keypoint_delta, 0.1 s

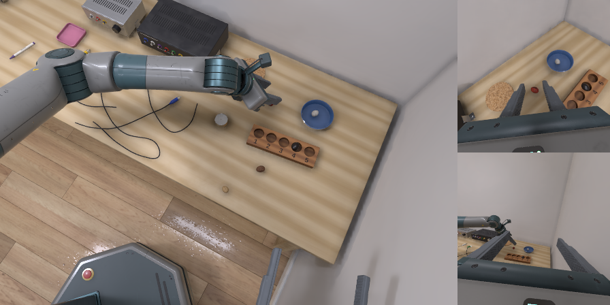R 138 540 -12, 29 8 95, 96 2 -29, 128. L 114 810 453, 53 80 29, 48 0 -88, 48. Camera 883, -1 95 32, 100 1 0

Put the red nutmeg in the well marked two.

R500500500500500500500500500 L499503501500499500499499500
